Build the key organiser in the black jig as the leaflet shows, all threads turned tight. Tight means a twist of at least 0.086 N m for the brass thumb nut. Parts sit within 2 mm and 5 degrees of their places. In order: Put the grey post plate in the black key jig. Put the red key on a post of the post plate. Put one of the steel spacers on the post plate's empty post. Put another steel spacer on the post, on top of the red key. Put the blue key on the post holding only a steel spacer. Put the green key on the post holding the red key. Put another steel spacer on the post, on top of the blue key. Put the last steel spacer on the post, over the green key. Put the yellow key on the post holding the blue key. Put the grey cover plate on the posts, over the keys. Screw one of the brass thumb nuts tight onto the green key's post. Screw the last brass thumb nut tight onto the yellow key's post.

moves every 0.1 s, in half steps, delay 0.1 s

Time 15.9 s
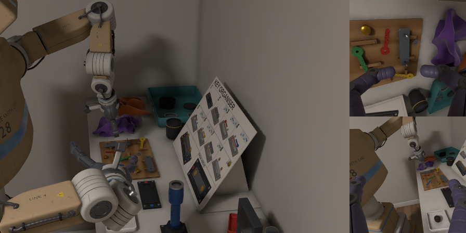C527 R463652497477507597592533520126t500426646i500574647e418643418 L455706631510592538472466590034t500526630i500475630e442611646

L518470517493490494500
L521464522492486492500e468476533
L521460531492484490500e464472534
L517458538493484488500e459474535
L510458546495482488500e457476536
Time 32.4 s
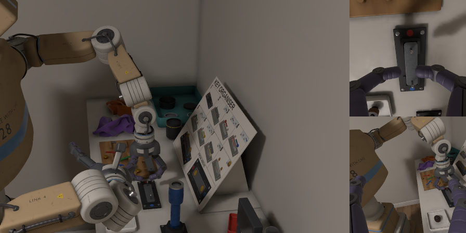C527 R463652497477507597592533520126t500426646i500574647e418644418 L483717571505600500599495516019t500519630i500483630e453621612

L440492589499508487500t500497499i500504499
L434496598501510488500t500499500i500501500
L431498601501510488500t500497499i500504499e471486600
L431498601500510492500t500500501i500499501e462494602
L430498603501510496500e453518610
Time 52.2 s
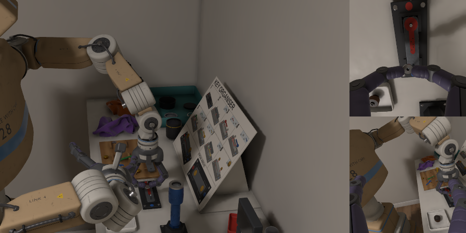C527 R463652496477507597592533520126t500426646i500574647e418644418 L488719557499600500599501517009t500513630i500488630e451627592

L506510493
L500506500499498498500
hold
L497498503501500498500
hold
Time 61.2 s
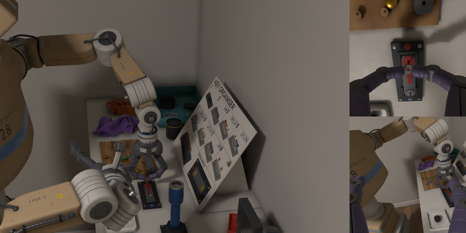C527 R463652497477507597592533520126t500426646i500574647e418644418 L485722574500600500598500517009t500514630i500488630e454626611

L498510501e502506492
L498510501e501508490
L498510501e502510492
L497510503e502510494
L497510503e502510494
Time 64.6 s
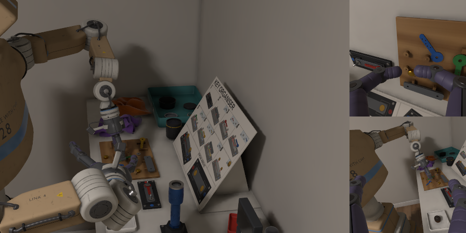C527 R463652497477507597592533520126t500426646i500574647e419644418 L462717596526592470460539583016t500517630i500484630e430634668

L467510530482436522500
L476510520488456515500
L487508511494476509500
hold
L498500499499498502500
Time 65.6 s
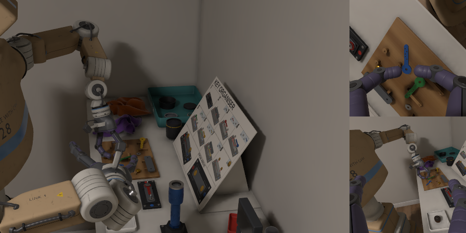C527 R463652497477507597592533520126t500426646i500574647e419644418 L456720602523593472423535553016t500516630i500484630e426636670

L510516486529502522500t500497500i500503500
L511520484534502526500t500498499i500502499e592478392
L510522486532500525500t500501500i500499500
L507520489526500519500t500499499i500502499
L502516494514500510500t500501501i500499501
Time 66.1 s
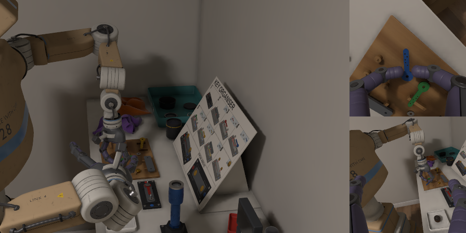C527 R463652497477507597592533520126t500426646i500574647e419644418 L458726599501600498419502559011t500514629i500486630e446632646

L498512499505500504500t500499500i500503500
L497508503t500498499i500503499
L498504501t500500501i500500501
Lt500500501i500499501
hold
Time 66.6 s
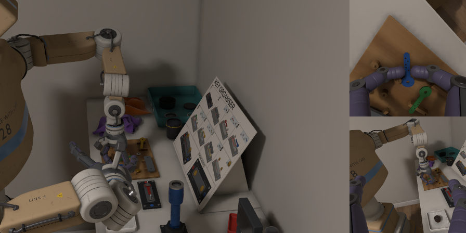C527 R463652497477507597592533520126t500426646i500574647e418644418 L458729598500600500419499559009t500513630i500488630e447634644

hold
Lt500495500i500505500
hold
Lt500495500i500505500
Lt500500499i500501499
Lt500499498i500504497
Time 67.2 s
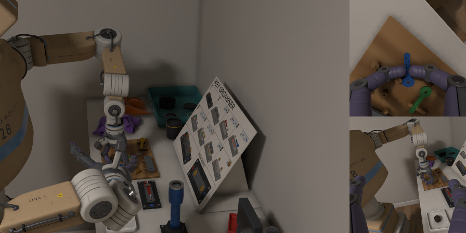C527 R463652497477507597592533520126t500426646i500574647e419644418 L458728598500600500419500559003t500510631i500490631e447634644

hold
Lt500498498i500504498
hold
Lt500497499
L498492501
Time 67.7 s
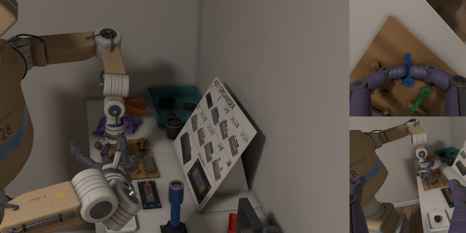C527 R463652497477507597592533520126t500426646i500574647e419644418 L458728598500600500419500559003t500510630i500491631e447634644

L498482501
L500468500500502500500
L501454498500504500500e499466502
L506454491500516500500e502452486
L514468481500538500500e508462471
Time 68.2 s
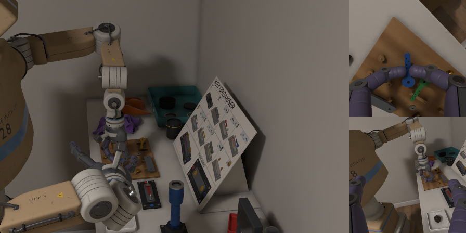C527 R463652497477507597592533520126t500426646i500574647e418644418 L459720598500600500423500563003t500510630i500491631e447626643

L525480468500562500500e514474458
L535490456500582500500
L538496450500594500500
L541496447500598500500
L541498447500602500500
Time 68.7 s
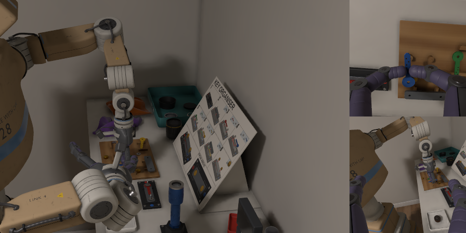C527 R463652497477507597592533520126t500426646i500574647e419644418 L469718586500600501488499599003t500510630i500491631e451622629

L541498447498602499500
L541498447498602499500
L541498447499600498500
L541498449501600498500
L541498449500600500500
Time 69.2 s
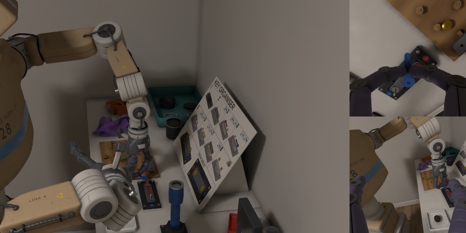C527 R463652497477507597592533520126t500426646i500574647e418644418 L481718571500600500574500567003t500510630i500491631e453621610

L535500456498588499500
L528506466499568498500
L518510480499546498500e497526464
L506512491499522498500e500526484
L500508500e498520491
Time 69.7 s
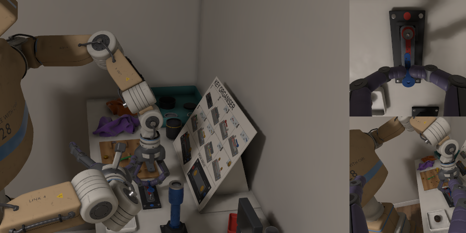C527 R463652497477507597592533520126t500426646i500574647e418644418 L488720562500600500598500519003t500510630i500491631e452624597

L498502501500502500500
hold
hold
hold
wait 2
L495498505
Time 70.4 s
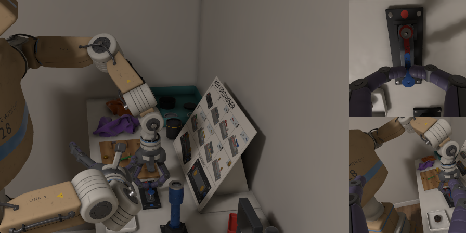C527 R463652497477507597592533520126t500426646i500574647e418644418 L488721562500600500598500518003t500510630i500491631e452625597

hold
hold
hold
L497500503
L497506503
L497508503
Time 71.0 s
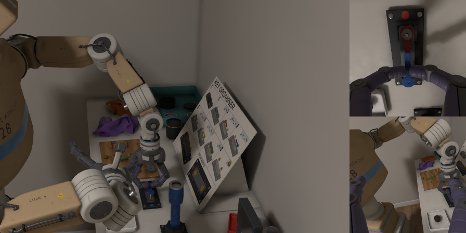C527 R463652497477507597592533520126t500426646i500574647e418644418 L488722562500600500598500518003t500510630i500491631e452626598

L498508501
L498510501
L497510503
L497510503
L497508503
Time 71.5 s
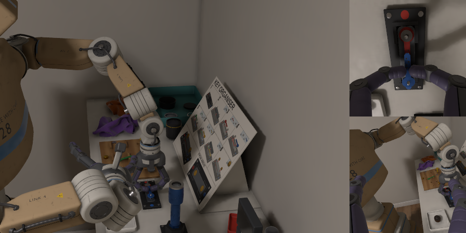C527 R463652497477507597592533520126t500426646i500574647e418644418 L488725562500600500598500518003t500510630i500491631e452628597

L498506501e502518494
L498504501e501522496
Le501516496
hold
hold
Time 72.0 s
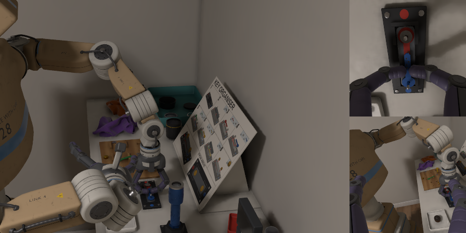C527 R463652497477507597592533520126t500426646i500574647e418644418 L488727562500600500598500518003t500510630i500491631e452631597

Lt500498499i500503499
Lt500499500i500501500
Lt500501500i500499500
Lt500504500i500497500
Lt500506500i500494500
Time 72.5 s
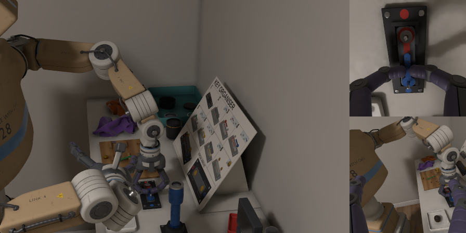C527 R463652497477507597592533520126t500426646i500574647e418644418 L488727562500600500598500518005t500511631i500490631e452631597

Lt500505500i500494500
hold
hold
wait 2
L497496503
L497488503
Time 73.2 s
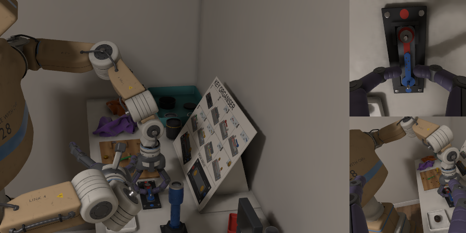C527 R463652497477507597592533520126t500426646i500574647e418644418 L488726562500600500598500518016t500516631i500484631e452631597

L495478503501498498500
L491466510502492494500
L486456519503484490500
L474462541505464481500
L463476560506444471500e502472567
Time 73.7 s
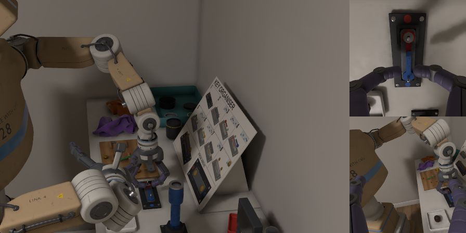C527 R463652497477507597592533520126t500426646i500574647e418644418 L486719565506600502596494527016t500516631i500484631e453624606

L452486578500426463500
L445494587494416461500
L442498592486412461500e495490548
L444500590480414466500e492470529
L444498592473412476500e490478537
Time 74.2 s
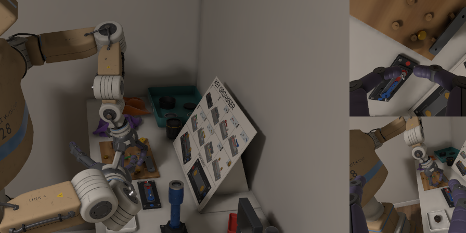C527 R463652497477507597592533520126t500426646i500574647e418644418 L474717587535593512547472584016t500516631i500484631e452619621

L446498591469414485500e487496561
L449500588470420490500e485504570
L456500577474432491500
L466504557481450493500
L478506533488470497500
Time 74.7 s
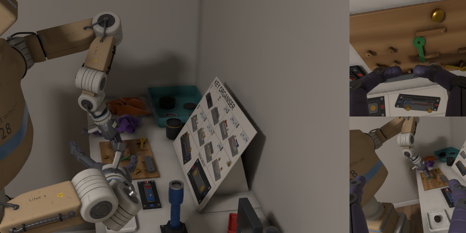C527 R463652497477507597592533520126t500426646i500574647e419644418 L461717609538591514477495597016t500516631i500484631e448619638

L489504516494484498500
hold
hold
hold
hold
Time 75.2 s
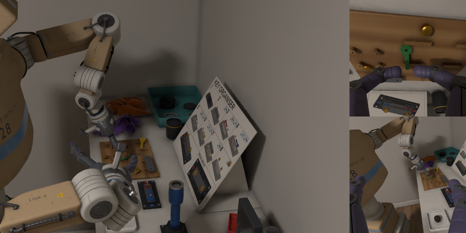C527 R463652497477507597592533520126t500426646i500574647e419644418 L460718612538592515467499594016t500516631i500484631e448620640

hold
L499498498
hold
hold
hold
L503506505492500512500
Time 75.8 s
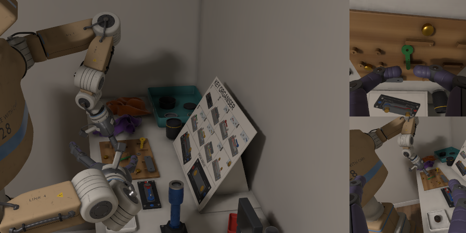C527 R463652497477507597592533520126t500426646i500574647e419644418 L460718612538592515467499594016t500516631i500484631e448620639

L511518507487500523500
L516530509484502529500
L516536509482502526500e469542562
L511526505488502515500e482536535
L503514503e495520511
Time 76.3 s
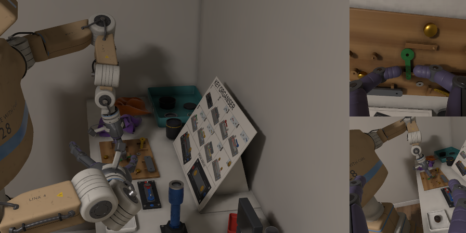C527 R463652497477507597592533520126t500426646i500574647e419644418 L463725613518598503467503594016t500516631i500484631e440627655

L498504499
L498502499
hold
hold
hold
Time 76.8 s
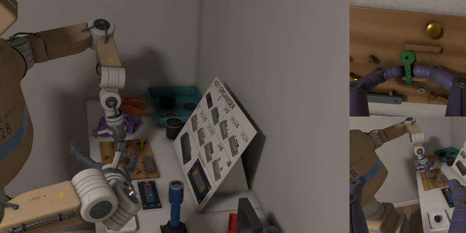C527 R463652497477507597592533520126t500426646i500574647e419644418 L464727614517599502468504595016t500516631i500484631e440629655

Lt500493500i500506500
hold
hold
Lt500496499i500506499
Li500506499
Lt500501499i500502499
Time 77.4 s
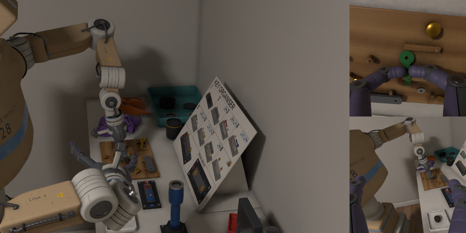C527 R463652497477507597592533520126t500426646i500574647e419644418 L464727613517598502468504595003t500509631i500490631e440629655

Lt500500498i500504497
Lt500499498i500503497
Lt500497498i500503498
Lt500497499i500503499
hold
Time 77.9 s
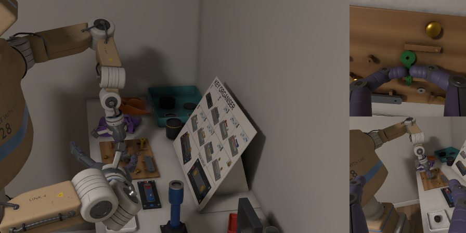C527 R463652497477507597592533520126t500426646i500574647e419644418 L464727614517599502468504595003t500510630i500491630e440629655

hold
L498488499
L499478498501504502500
L506464485503518505500
L517456469504534509500
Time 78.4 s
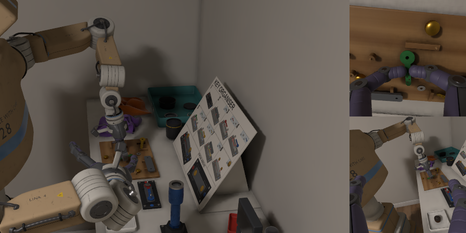C527 R463652497477507597592533520126t500426646i500574647e419644418 L464724613516599502471503596003t500510630i500490631e441626654

L526464449505556514500
L535476433506576516500
L541488420506590516500e542484408
L544494417505594514500e538488398
L541496418502594509500e529490396
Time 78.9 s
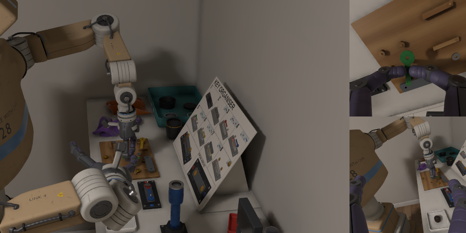C527 R463652497477507597592533520126t500426646i500574647e419644418 L473718596503600501534498594003t500510630i500490631e450621634

L542498416498596506500
L541498420499594502500
L537498425498586499500
L530504438499572498500
L522510456499552498500e501520444
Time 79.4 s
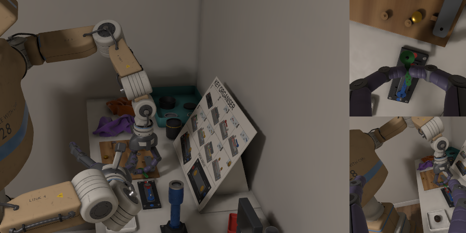C527 R463652497477507597592533520126t500426646i500574647e418644418 L484718574499600500593501537003t500510630i500490631e453621609

L512512478501530498500e501522465
L502510494501512498500e502518486
L498504501
L497500503498500499500
hold
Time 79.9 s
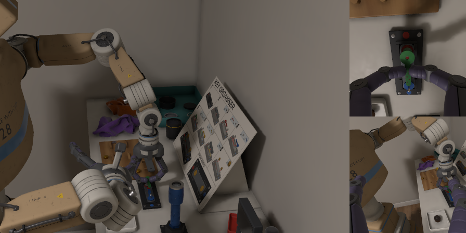C527 R463652497477507597592533520126t500426646i500574647e418644418 L486721569500600500598500518003t500510630i500490631e453624605

hold
hold
hold
L495498503
L495498505
hold
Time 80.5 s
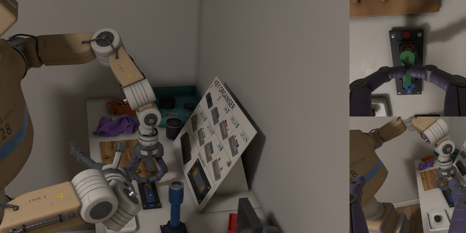C527 R463652497477507597592533520126t500426646i500574647e418644418 L486721569500600500598500518003t500510630i500490631e453624606

hold
hold
L499502502
L499506502
L498508501
L498508501
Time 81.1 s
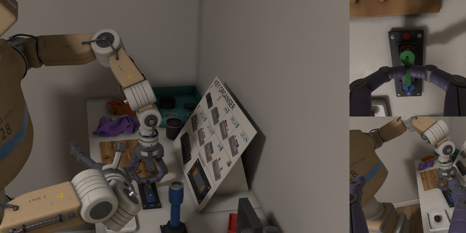C527 R463652497477507597592533520126t500426646i500574647e418644418 L486722569500600500598500518003t500510630i500490631e453625605

L498508501
L498506501
L498506501
L498508501
L498506501
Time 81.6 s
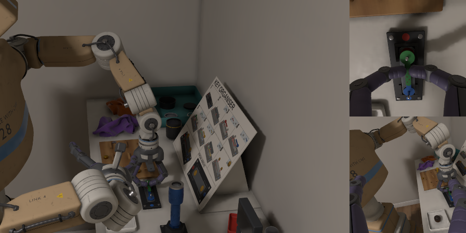C527 R463652497477507597592533520126t500426646i500574647e418644418 L486725569500600500598500518003t500510630i500490631e453627605

L495504503
hold
hold
hold
Lt500499500i500502499
Lt500500501i500501500
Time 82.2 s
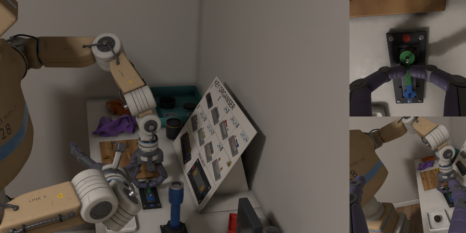C527 R463652497477507597592533520126t500426646i500574647e418644418 L486726569500600500598500518003t500510630i500490631e453627605

Lt500502500i500498500
Lt500505499i500495500
Lt500506499i500493500
hold
hold
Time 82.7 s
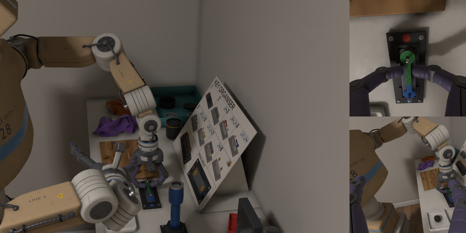C527 R463652497477507597592533520126t500426646i500574647e418644418 L486726569500600500598500518014t500516630i500485631e453627605

hold
L498492501
L498482501i500500499
L495470511502504494500
L489458524502508484500
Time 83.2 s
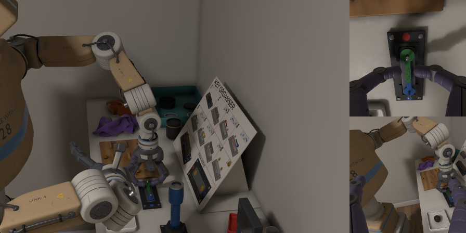C527 R463652497477507597592533520126t500426646i500574647e418644418 L486723570502600500599498517016t500516630i500484630e453625606

L482460549505514474500
L473474576508522465500
L467486599511530461500e487480594
L463494612514534462500e483500601
L458498621516536471500e474528619
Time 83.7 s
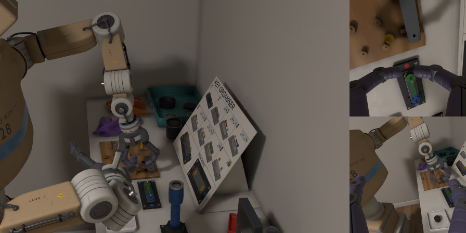C527 R463652497477507597592533520126t500426646i500574647e418644418 L480717592534594504594466493016t500516630i500484630e450617630

L461498620517536484500e458536632
L463502619516536494500e441542633
L468506603515530500500e434532611
L474510580512522501500e442532582
L484510550508514500500e459530551
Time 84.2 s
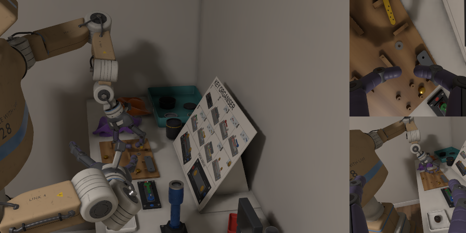C527 R463652497477507597592533520126t500426646i500574647e418644418 L472718620542591505585463462016t500516630i500484630e434626662

L493508527504508501500e476520529
L497502512e490512514
hold
hold
L498498499501500498500
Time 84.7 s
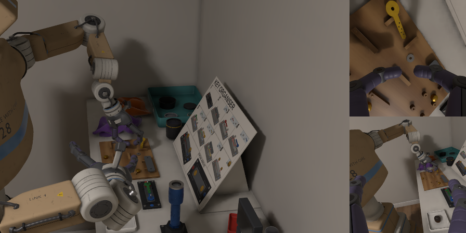C527 R463652497477507597592533520126t500426646i500574647e419644418 L471720624541591505584464458016t500516630i500484630e431629667

hold
hold
L504502499498500514500
L510506501498500529500
L516512502495500540500
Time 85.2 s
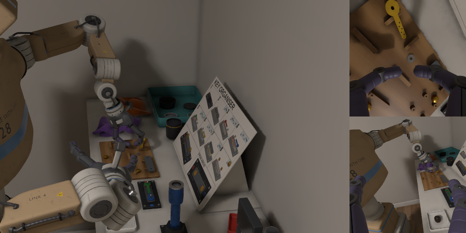C527 R463652497477507597592533520126t500426646i500574647e419644418 L472721624533594504587472458016t500516630i500484630e432628665

L520518501494500546500
L518518501495500542500
L513516499495500532500
L504516499497500518500
L500516500
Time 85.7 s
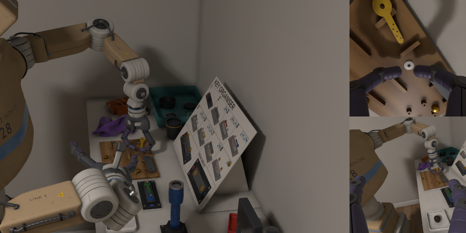C527 R463652497477507597592533520126t500426646i500574647e418644418 L476726624500600500591500459016t500516630i500484630e440630656

L498512501
L498506501
hold
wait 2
L498498501
hold
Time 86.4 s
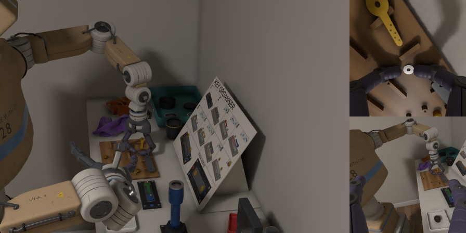C527 R463652497477507597592533520126t500426646i500574647e418644418 L476729624500600500591500459016t500516630i500484630e441631655

L498498499
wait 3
Lt500495500i500505500
L496498499
L497498497
Lt500501500i500501500
Lt500499499i500504498
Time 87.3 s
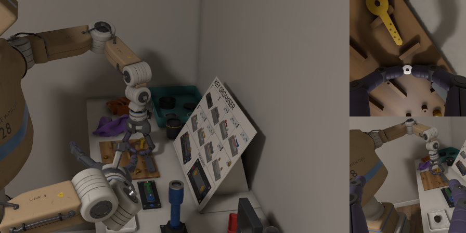C527 R463652497477507597592533520126t500426646i500574647e419644418 L476728624500600500591500459010t500513630i500486631e441631655

Lt500499498
Lt500498499i500504498
hold
hold
hold
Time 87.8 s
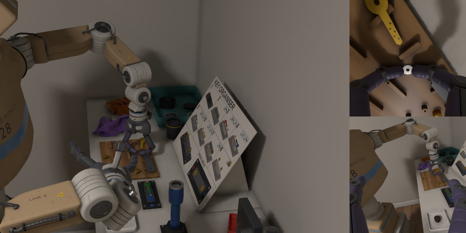C527 R463652497477507597592533520126t500426646i500574647e419644418 L475729624500600500591500459010t500514630i500487630e441631655

L498490501
L498478499500498500500
L502462486500496500500
L504454470500492500500
L507458444500486500500
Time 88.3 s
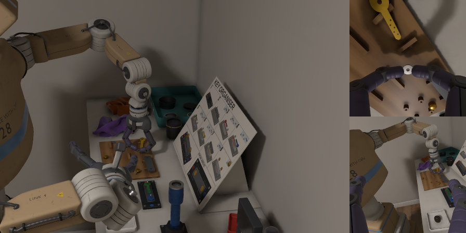C527 R463652497477507597592533520126t500426646i500574647e418644418 L476722621501600500592499462010t500514630i500487630e441628654

L513468421500480500500
L519482401501474502500e544490415
L520492389499472502500
L520496383500470500500
L518498381501470498500e530502384
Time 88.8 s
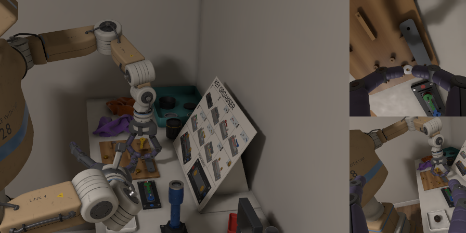C527 R463652497477507597592533520126t500426646i500574647e419644418 L482718594499600500599501485010t500514630i500487630e451626632

L520498383501470498500e521500379
L521496385499470498500
L519498391498472499500
L516500403498474499500
L513504429499480498500
